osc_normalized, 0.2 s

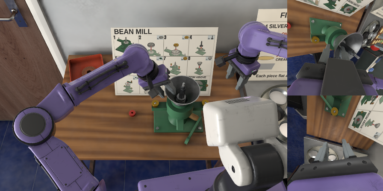R 447 -222 231, -1 -1 -100, 95 30 -1, 44. L 457 17 208, -8 -48 -87, -15 -86 49, 34. Base. Camera -34 160 979, 54 -6 -84, -16 -99 -3

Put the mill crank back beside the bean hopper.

[0.000, 0.000, 0.000, 0.000, 0.000, 0.000, 0.06, 0.011, 0.057, 0.095, 0.000, 0.000, 0.000, 0.41, 0.000, 0.000, 0.000]
